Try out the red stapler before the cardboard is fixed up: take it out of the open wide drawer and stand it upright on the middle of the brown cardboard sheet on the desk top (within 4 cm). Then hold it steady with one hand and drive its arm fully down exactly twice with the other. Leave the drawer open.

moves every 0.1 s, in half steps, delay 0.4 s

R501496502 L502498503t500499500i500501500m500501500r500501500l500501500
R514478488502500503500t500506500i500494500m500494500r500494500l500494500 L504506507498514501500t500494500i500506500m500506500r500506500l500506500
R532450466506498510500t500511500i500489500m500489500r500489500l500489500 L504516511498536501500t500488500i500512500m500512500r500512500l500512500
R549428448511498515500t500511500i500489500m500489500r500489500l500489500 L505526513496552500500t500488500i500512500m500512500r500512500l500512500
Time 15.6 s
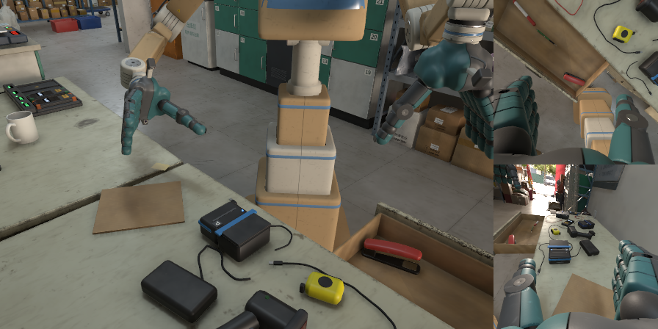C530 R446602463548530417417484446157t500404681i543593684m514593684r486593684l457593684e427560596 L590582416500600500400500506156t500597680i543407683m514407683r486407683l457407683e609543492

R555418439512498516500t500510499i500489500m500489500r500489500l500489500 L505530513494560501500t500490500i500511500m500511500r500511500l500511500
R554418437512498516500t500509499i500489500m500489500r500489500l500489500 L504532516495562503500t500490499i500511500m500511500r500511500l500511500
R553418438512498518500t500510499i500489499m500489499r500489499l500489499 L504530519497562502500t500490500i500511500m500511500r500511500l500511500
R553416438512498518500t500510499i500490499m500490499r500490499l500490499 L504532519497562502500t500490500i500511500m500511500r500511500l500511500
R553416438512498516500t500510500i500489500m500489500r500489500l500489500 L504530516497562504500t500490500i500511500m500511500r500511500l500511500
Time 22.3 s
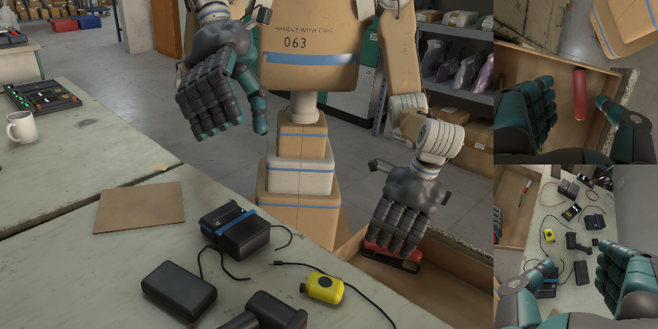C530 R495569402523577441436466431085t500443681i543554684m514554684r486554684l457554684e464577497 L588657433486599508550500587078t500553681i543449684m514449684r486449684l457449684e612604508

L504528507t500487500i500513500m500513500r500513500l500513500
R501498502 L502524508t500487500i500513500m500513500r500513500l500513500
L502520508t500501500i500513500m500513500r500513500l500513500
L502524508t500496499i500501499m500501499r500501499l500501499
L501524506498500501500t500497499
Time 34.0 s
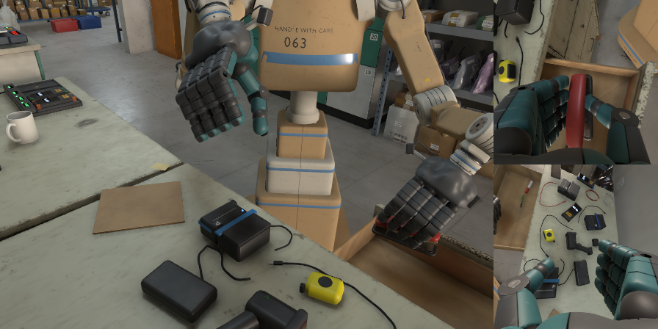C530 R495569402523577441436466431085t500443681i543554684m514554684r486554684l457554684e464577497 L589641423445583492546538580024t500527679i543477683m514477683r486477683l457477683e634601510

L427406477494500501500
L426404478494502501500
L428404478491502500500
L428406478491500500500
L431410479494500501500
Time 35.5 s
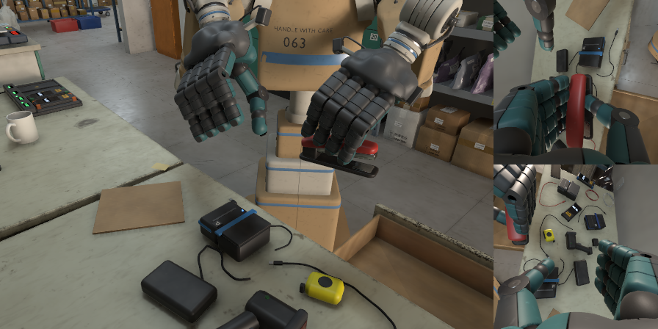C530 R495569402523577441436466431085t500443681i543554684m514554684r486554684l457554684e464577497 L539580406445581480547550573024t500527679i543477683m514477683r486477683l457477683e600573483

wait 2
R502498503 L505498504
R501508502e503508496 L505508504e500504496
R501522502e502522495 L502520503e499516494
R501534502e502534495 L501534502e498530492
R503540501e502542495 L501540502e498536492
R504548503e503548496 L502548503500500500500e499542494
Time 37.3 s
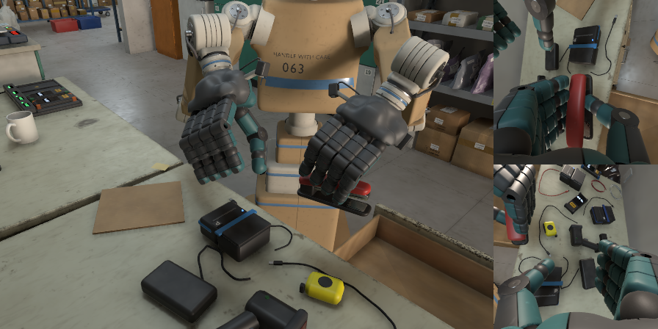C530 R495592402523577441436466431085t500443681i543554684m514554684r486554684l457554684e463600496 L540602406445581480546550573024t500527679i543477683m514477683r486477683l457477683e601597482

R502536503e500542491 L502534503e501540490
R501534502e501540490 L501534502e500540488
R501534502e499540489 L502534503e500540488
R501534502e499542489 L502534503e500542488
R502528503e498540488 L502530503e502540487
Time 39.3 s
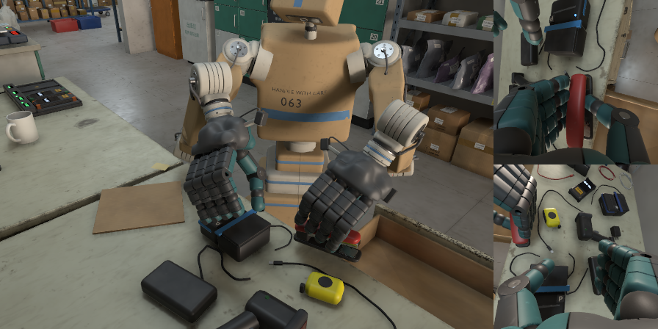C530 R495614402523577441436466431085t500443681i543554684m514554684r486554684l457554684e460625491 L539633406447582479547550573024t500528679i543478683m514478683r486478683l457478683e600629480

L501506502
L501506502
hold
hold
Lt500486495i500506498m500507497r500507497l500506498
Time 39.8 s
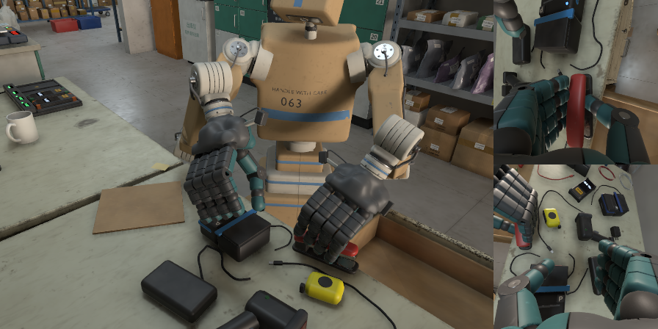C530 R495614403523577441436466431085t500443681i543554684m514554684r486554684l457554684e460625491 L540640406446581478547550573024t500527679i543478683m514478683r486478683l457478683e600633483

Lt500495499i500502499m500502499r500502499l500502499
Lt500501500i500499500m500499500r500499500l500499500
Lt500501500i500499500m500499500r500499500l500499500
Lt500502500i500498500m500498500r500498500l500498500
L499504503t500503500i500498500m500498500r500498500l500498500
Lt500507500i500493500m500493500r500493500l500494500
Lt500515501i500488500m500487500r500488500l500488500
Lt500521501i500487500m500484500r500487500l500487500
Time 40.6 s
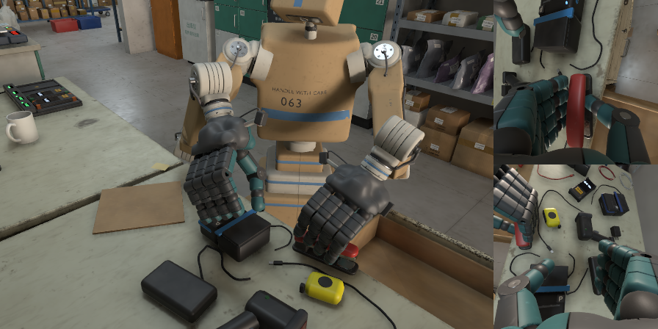C530 R495614402523577441436466431085t500443681i543554684m514554684r486554684l457554684e460625491 L539640406446582478547550573028t500529679i543475683m514475683r486475683l457475683e600633483

Lt500523501m500490500
Lt500523501m500495500
Lt500523501
L506506506t500517501
L507482505t500506501
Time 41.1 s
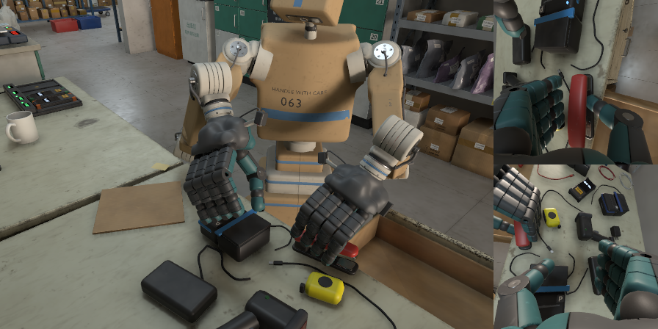C530 R495614402523577441436466431085t500443681i543554684m514554684r486554684l457554684e460625491 L539639406446581478547551572046t500534679i543462683m514462683r486462683l457462683e600633483

R508494498 L514462508t500504501
R537488479500498500500 L529440507t500497501
R572486464498496501500 L551434506t500494500
R600496469498494501500 L581446498t500493500
R614510487500494500500 L602460493500500500500t500495500
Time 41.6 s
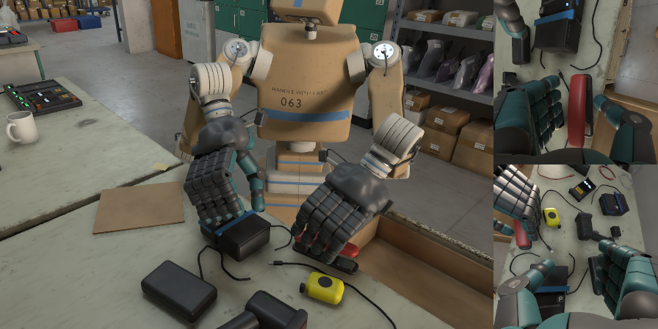C530 R495614402523577441436466431085t500443681i543554684m514554684r486554684l457554684e460625491 L540638406447582479547549573065t500550680i543460683m514460683r486460683l457460683e600632483

R612522508498494501500 L599470493
R601530526497496499500 L588474494
R582534536499496498500 L573478496
R564532540 L558482497
R547530538500498500500 L531488499
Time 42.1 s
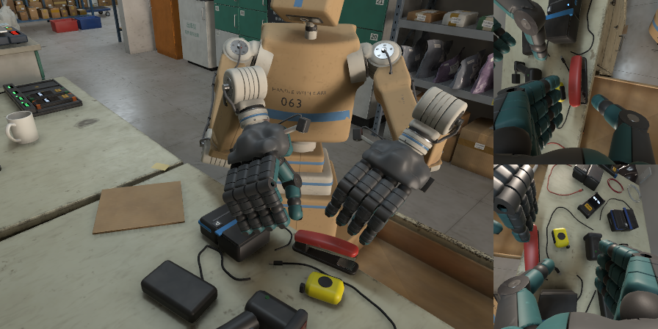C530 R517615395526577442439466428085t500443681i543554684m514554684r486554684l457554684e479624485 L559624405447582478547550573059t500545680i543460683m514460683r486460683l457460683e615625478

R535526533500498500500
R518512520
hold
R498498501
R498498501
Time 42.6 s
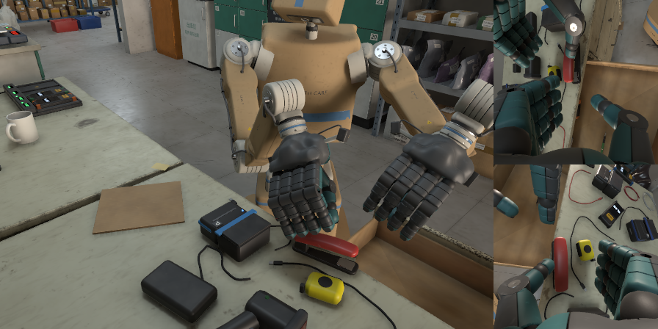C530 R537624405527577442441466427085t500443681i543554684m514554684r486554684l457554684e500635493 L575620404446582478547550573058t500544680i543460683m514460683r486460683l457460683e630619478

hold
hold
L499496503
hold
L497496502
hold
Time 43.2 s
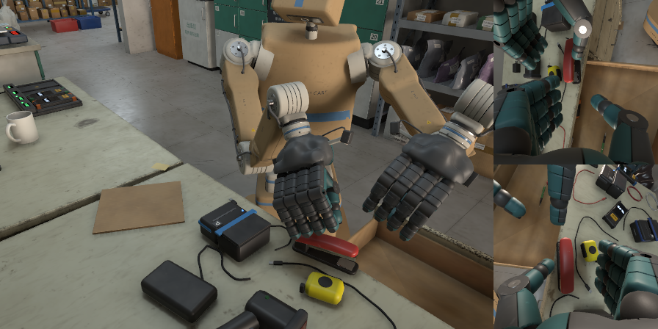C530 R538626406528577442441466426085t500443681i543554684m514554684r486554684l457554684e504637495 L574620404447582478547550573058t500544680i543460683m514460683r486460683l457460683e630619478

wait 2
R504516500500498500500t500505500i500494500m500494500r500494500l500494500
R510536497t500511500i500489500m500489500r500489500l500489500
R508542498t500512500i500488500m500488500r500488500l500488500
R506534499t500512500i500488500m500488500r500488500l500488500
R504530503500498500500t500512500i500488500m500488500r500488500l500488500
R501526502t500512500i500488500m500488500r500488500l500488500
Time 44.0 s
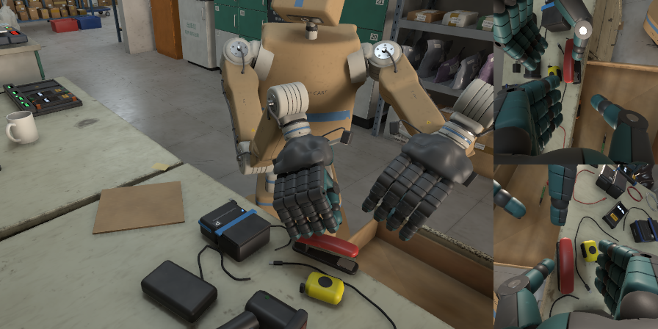C530 R539627406528577442442466426084t500444681i543553684m514553684r486553684l457553684e504637496 L574620404447582478547550573058t500544680i543460683m514460683r486460683l457460683e630619478

R498524501t500513500i500488500m500488500r500488500l500488500
R499520503t500513500i500488500m500488500r500488500l500488500
Rt500513500i500488500m500488500r500488500l500488500
R499498503t500513500i500494500m500499500r500494500l500494500
R499482503t500506500i500494500r500494500l500494500
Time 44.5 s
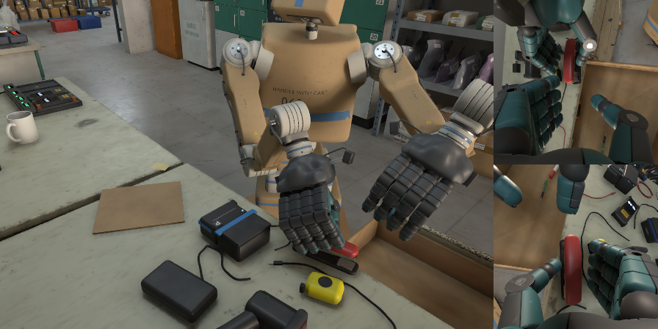C530 R541638405529577443443466425050t500459681i543534684m514534684r486534684l457534684e507642501 L574620404447582478547550573058t500544680i543460683m514460683r486460683l457460683e630619478

R499468503t500508496i500496498m500496498r500496498l500496498
R499456503t500516493i500493497m500492497r500493497l500493497
R497452504t500524489i500490496m500490496r500490496l500490496
R497466502
R498486501i500490497m500490497r500491497l500490497
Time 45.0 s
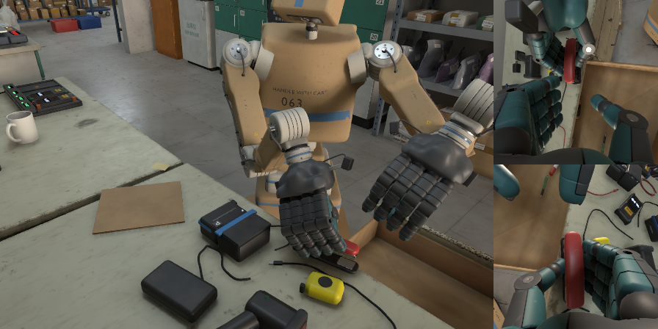C530 R541639405529577443443466425026t500471682i543523684m514523684r486523684l457523684e507642501 L574620404447582478547550573058t500544680i543460683m514460683r486460683l457460683e630619478

Rt500522491
hold
hold
R469458501500496500500
R438422500500492500500
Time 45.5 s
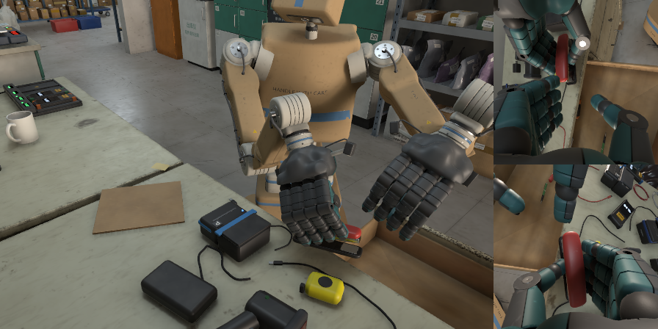C530 R540632405529577443443466425022t500473680i543521683m514521683r486521683l457521683e506639498 L574620404447582478547550573058t500544680i543460683m514460683r486460683l457460683e630619478

R411408504501490502500 L497496502
R398416511501488502500
R388422517501486502500
R382432523501486502500
R380444528501486502500
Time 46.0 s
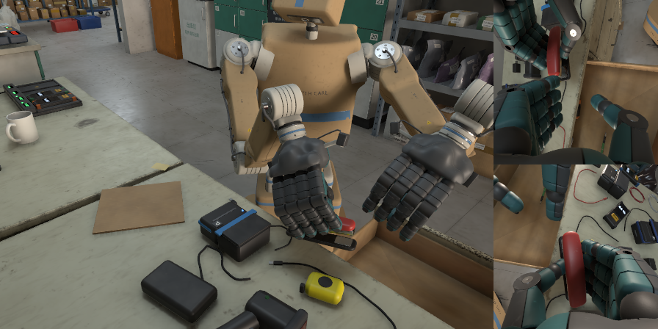C530 R532622405531577444446466423022t500473680i543521683m514521683r486521683l457521683e491632490 L574620404447582478547550573058t500544680i543460683m514460683r486460683l457460683e630619478

R376454533502484503500
R374468536502484503500
R373480539499486503500
R374492545499486503500
R377504551501484502500
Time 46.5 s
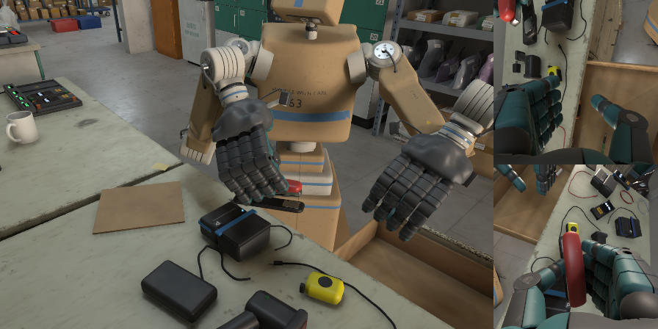C530 R502605410536578449457466417022t500473680i543521683m514521683r486521683l457521683e453616489 L574620404447582478547550573058t500544680i543460683m514460683r486460683l457460683e630619478

R381516553502484503500
R384528556500486504500
R393540558500486504500
R398550559502486503500
R409558558501486502500
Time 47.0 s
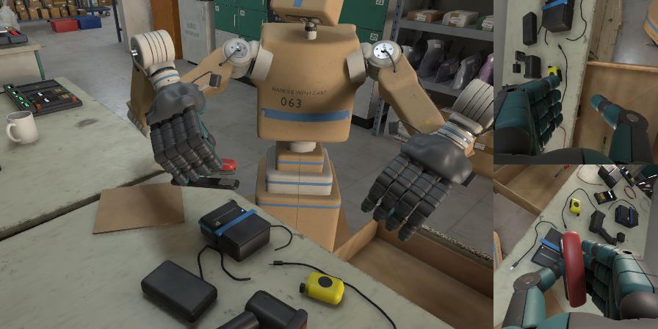C530 R468603423541579455471465411022t500473680i543521683m514521683r486521683l457521683e418605512 L574620404447582478547550573058t500544680i543460683m514460683r486460683l457460683e630619478

R418566558501488502500
R436564550500492504500
R456560541500494504500
R475556530501494502500
R485550522
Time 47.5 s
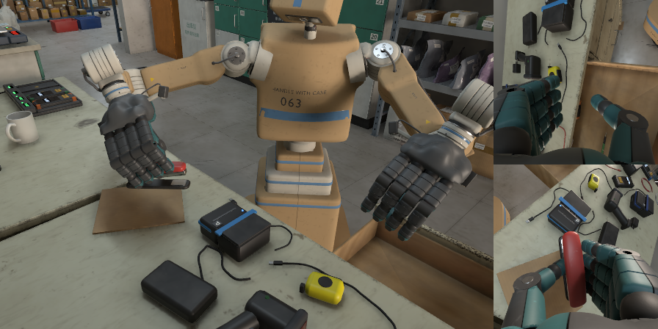C530 R440618438545580462484465408022t500473680i543521683m514521683r486521683l457521683e402593543 L574620404447582478547550573058t500544680i543460683m514460683r486460683l457460683e630619478

R493542513
R498532508501500502500
R501520506
R501510506
hold
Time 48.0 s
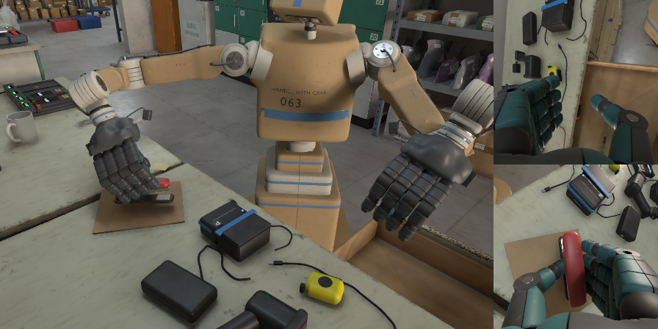C530 R431633446546581464489465407022t500473680i543521683m514521683r486521683l457521683e400592552 L574620404447582478547550573058t500544680i543460683m514460683r486460683l457460683e630619478

hold
hold
hold
R501502502 L463492521510504510500t500503500i500496500m500496500r500496500l500496500
R504504503 L424490540523506521500t500509500i500491500m500491500r500491500l500491500
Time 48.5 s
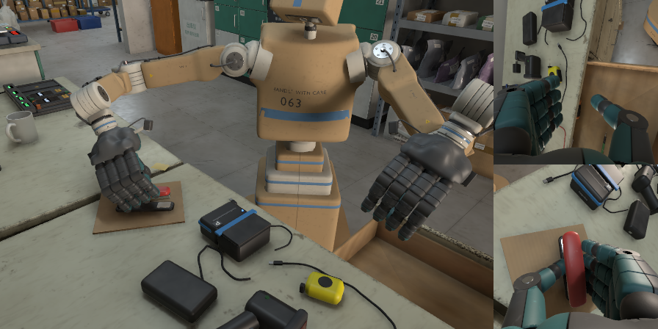C530 R431639447546581464489465407022t500473680i543521683m514521683r486521683l457521683e400595553 L574620404447582478547550573058t500544680i543460683m514460683r486460683l457460683e630619478

R510504506 L402488550530508525500t500514500i500486500m500486500r500486500l500486500
R521502509 L397486553533510525500t500518500i500483500m500483500r500483500l500483500
R531502510 L394484557533512525500t500520500i500482500m500482500r500482500l500482500
R539498508 L396484560534512524500t500515500
R544502510 L396482560535512522500
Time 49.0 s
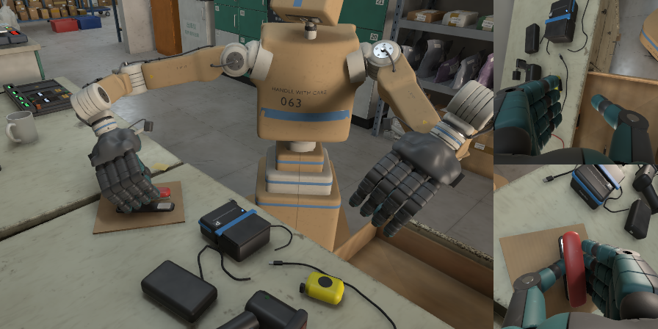C530 R431640446546581464489465407022t500474679i543521683m514521683r486521683l457521683e400597553 L563620409439578489544546577068t500548680i543454683m514454683r486454683l457454683e623620477

R547498510 L397478562536514519500i500497500m500497500r500497500l500497500
R548498512 L398478564538514518500
R545500511 L399478566538514518500
R541500512 L402478566537516516500
R538500511 L404478565537518513500
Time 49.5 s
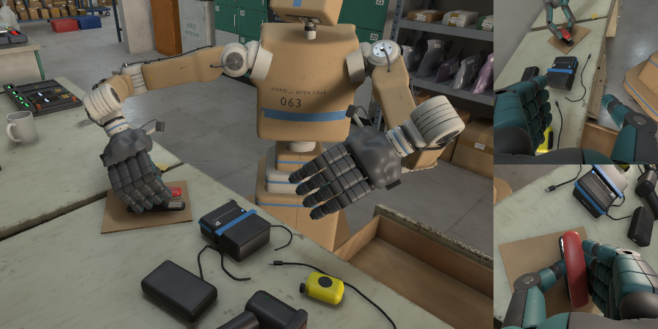C530 R439640447546581465489466407021t500475678i543522684m514522684r486522684l457522684e400597553 L536616424425564517545530584106t500567681i543435683m514435683r486435683l457435683e609622476

R534498508 L412476563534516511500
R527498508 L424478556529514507500
R517498506 L439482546525512507500
L450484537519510505500
L473490522511504503500
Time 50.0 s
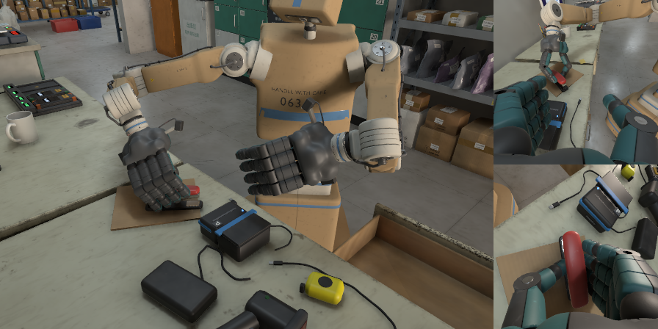C530 R451640449546581465489465407021t500475678i543522684m514522684r486522684l457522684e401600552 L508611442423541548555506583109t500569680i543434683m514434683r486434683l457434683e589622478

R505500504 L494494510
L504498503500500500500
hold
hold
L504496503
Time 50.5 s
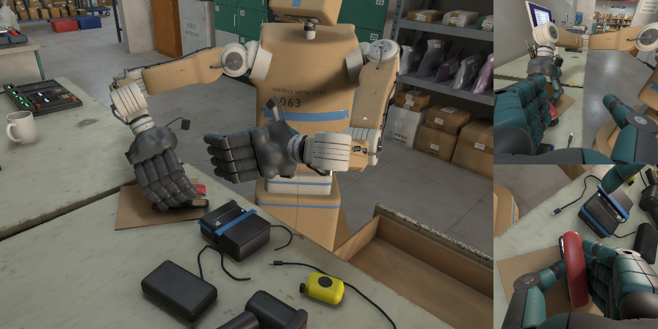C530 R454640450546581464489465407021t500475678i543522684m514522684r486522684l457522684e401601551 L492606454427526563564492577109t500569680i543434683m514434683r486434683l457434683e577619480

hold
hold
L504496503
L506496503
hold
hold
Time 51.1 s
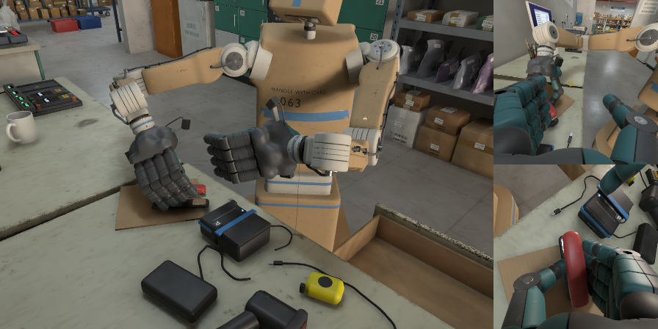C530 R454640450546581465489465407021t500475678i543522684m514522684r486522684l457522684e401601551 L492607454427526563564492577109t500569680i543434683m514434683r486434683l457434683e577619480

hold
R503492505
R498484505
R484482504
R468484504
R457490506 L502496503
R457498506
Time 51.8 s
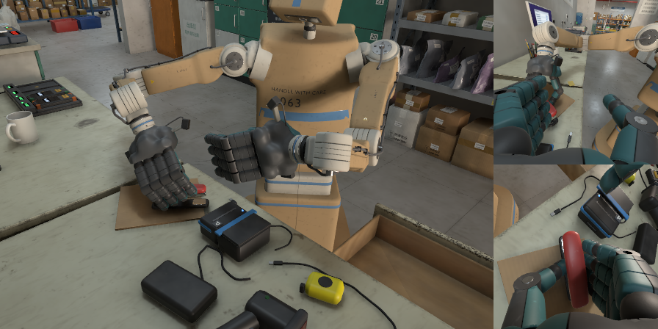C530 R454639450546581465489466407021t500475678i543522684m514522684r486522684l457522684e401600552 L492607454427526563564492577109t500569680i543434683m514434683r486434683l457434683e577620480

R471506505
R489512504
R500506504
hold
R501500506499500503500
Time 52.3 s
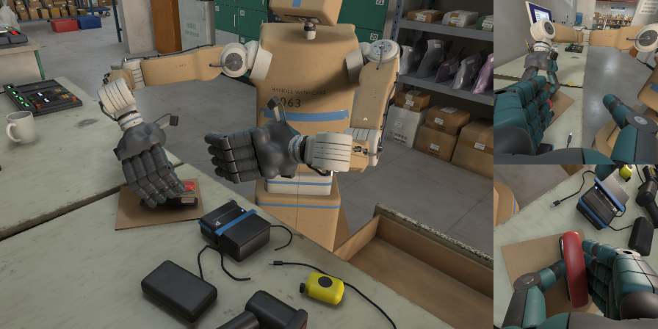C530 R444638450546581464489465407021t500475679i543522684m514522684r486522684l457522684e400593555 L492607454427526563564492577109t500569680i543434683m514434683r486434683l457434683e577620480

hold
hold
Rt500515495i500492498m500492498r500492498l500492498
Rt500505498i500497499m500497499r500497499l500497499
R502500503t500499500i500501500m500501500r500501500l500501500
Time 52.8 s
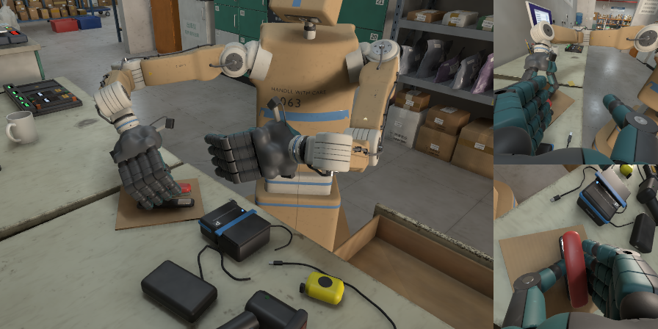C530 R444639450546581464489465407021t500475679i543522684m514522684r486522684l457522684e400593556 L492607454427526563564492577109t500569680i543434683m514434683r486434683l457434683e577620480

Rt500499500i500501500m500501500r500501500l500501500
Rt500499500i500502500m500502500r500502500l500502500
Rt500498500i500502500m500502500r500502500l500502500
Rt500494500i500507499m500507499r500507499l500506499
Rt500485501i500512499m500511499r500512499l500512499
R500496504t500481501i500516500m500519499r500516500l500516500
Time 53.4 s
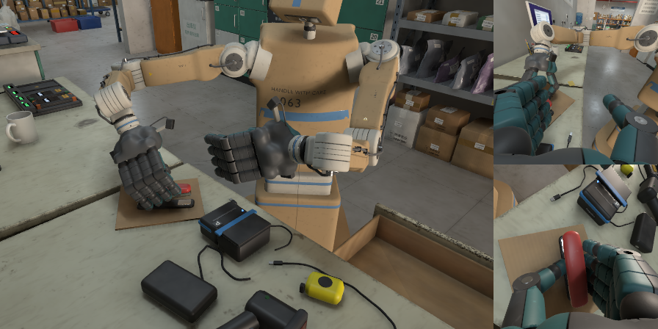C530 R444640450546581464489465407025t500473679i543524684m514524684r486524684l457524684e400594555 L492607454427526563564492577109t500569680i543434683m514434683r486434683l457434683e577620480

Ri500513500r500513500l500513500
Rt500491501m500508500
Rt500494501
Rt500495501
Rt500494501
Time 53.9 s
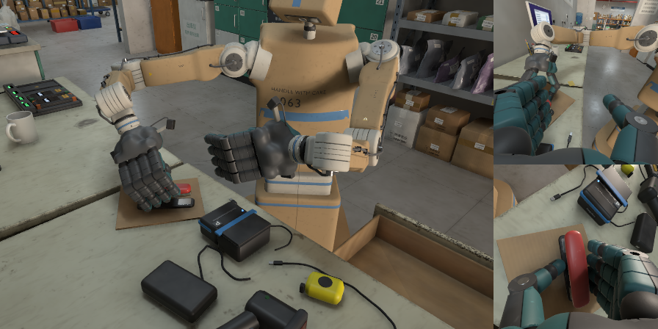C530 R444640450546581464490465407047t500463680i543536683m514536683r486536683l457536683e400594556 L492607454427526563564492577109t500569680i543434683m514434683r486434683l457434683e577620480

Rt500494501
R501504506503500501500t500493501
R501510506507500501500
R500518504512500500500t500492501
R500524504513500502500t500490501
R500522504508500502500t500488501
R500520504t500486502
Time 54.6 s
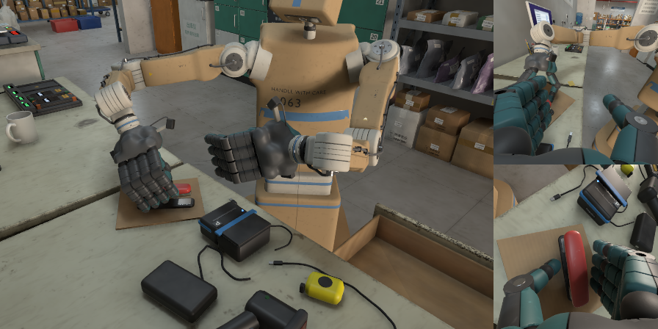C530 R444640450546582465489466407061t500457680i543543683m514543683r486543683l457543683e400594555 L493607454427526563564492577109t500569680i543434683m514434683r486434683l457434683e577620480

R500518504499500503500t500484502
Rt500483502
Rt500481502
Rt500480502
Rt500479502
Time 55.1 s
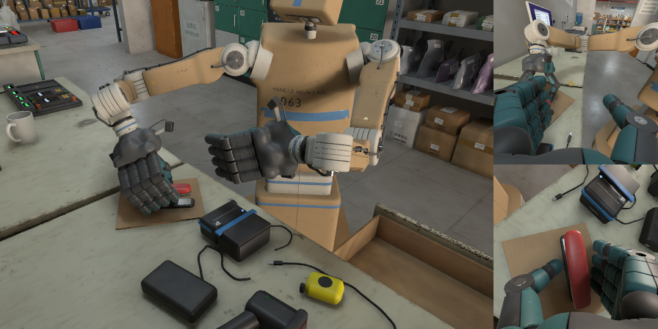C530 R444641450546584473489475404057t500460679i543543683m514543683r486543683l457543683e402603548 L493607454427526563564492577109t500569680i543434683m514434683r486434683l457434683e577619480

R499514507t500478502
R502510508t500477502
R514508508t500476502
R528510509t500476502
R541512507t500477501
R546512504t500479501
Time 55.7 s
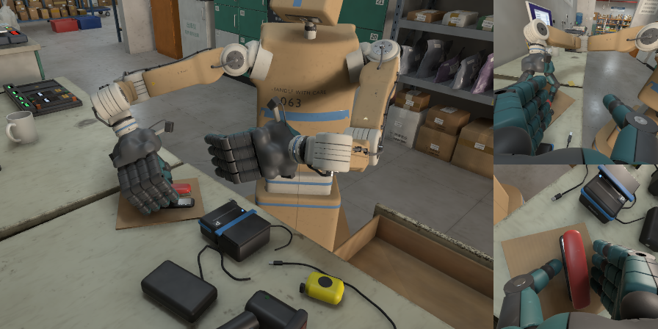C530 R444641450546585473489475404059t500459679i543543683m514543683r486543683l457543683e403603548 L492607454427526563564492577109t500569680i543434683m514434683r486434683l457434683e577619480

R543514503
R539514504t500484501
R527516503t500487501
Rt500490501
R510516501t500492501
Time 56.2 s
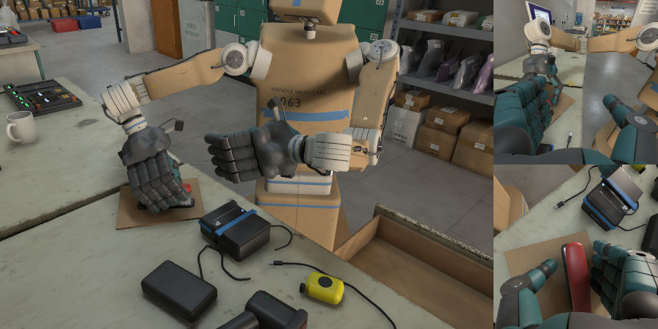C530 R450640450545586474491476403069t500448680i543543683m514543683r486543683l457543683e404606546 L492607454427526563564492577109t500569680i543434683m514434683r486434683l457434683e577619480

Rt500495501
Rt500497501
Rt500499501
Rt500501501
Rt500502501
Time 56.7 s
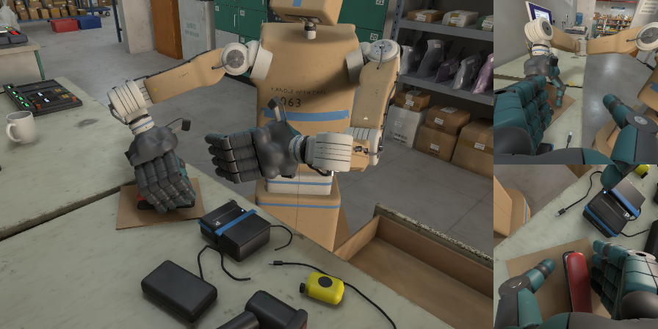C530 R454640451545586475491477403073t500444681i543543683m514543683r486543683l457543683e405608543 L493607454427526563563492577109t500569680i543434683m514434683r486434683l457434683e577619480

Rt500504501
Rt500505501
Rt500506500
Rt500507500
Rt500508500
Rt500509500
Rt500508500
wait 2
Rt500500501
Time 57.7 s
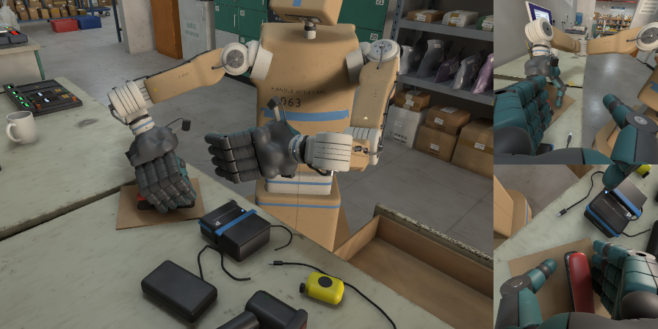C530 R454640451546586476490477403068t500449681i543543683m514543683r486543683l457543683e405609543 L493607454427526563564492577109t500569680i543434683m514434683r486434683l457434683e577619480

R498498501t500499501
R497472502t500498501
R488438502t500497501
R469410501t500497500
R440414495493498495500
